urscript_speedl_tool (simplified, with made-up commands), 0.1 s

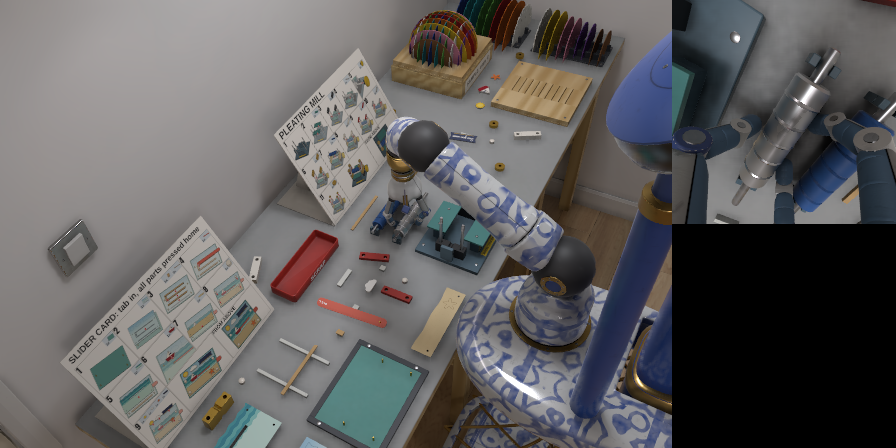R 71 1266 1178, 4 100 -3, -85 5 52, 49, tips 0 -32 147, 28 16 147, -28 17 147. Base. Camera 1290, -7 73 68, 100 9 0

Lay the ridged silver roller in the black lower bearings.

speedl(in_tool([0.000, 0.000, 0.000, 0.00, 0.00, 0.00]), a=5)
rq_move(182)
set_thumb([0.000, -0.077, -0.010])
set_index([0.067, 0.041, -0.009])
set_middle([-0.067, 0.041, -0.009])
set_base([0.000, 0.000, 0.00])
